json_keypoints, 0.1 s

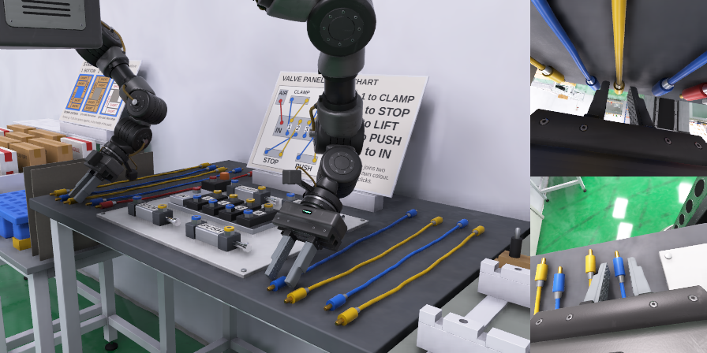R 264 -451 12, -74 -5 -67, -7 100 0, 29. L 251 216 11, -73 9 -67, -13 -99 0, 29. Camera -284 -935 345, 70 67 -23, 69 -72 1
{"right": {"points": [352.6, -444.8, 92.2, 265.2, -475.4, 12.0, 261.9, -426.2, 12.0]}, "left": {"points": [339.1, 205.1, 91.5, 247.9, 192.3, 10.8, 254.2, 240.6, 10.7]}}

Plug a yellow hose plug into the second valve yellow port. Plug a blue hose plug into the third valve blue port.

{"right": {"points": [350.5, -445.2, 89.2, 263.3, -475.7, 8.7, 260.0, -426.6, 8.7]}, "left": {"points": [336.5, 204.9, 88.4, 245.3, 192.1, 7.8, 251.6, 240.4, 7.7]}}
